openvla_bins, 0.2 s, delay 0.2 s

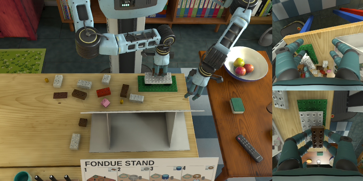R 108 -95 1175, -4 56 83, -2 -83 56, 27, tips 19 -21 130, 19 22 131, -19 22 130, -19 -21 130. L 248 -8 1128, -24 52 82, -17 81 -56, 72, tips 19 44 131, 19 -44 131, -19 -44 131, -19 43 131. Base. Camera 1001, 4 -56 -83

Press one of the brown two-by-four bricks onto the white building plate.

127 129 128 128 128 128 27 128 128 128 128 128 128 128 128 128 128 128 128 128 128 128 128 128 128 165 128 128 128 128 128 128 128 128 128 128 128 128 128 128 128
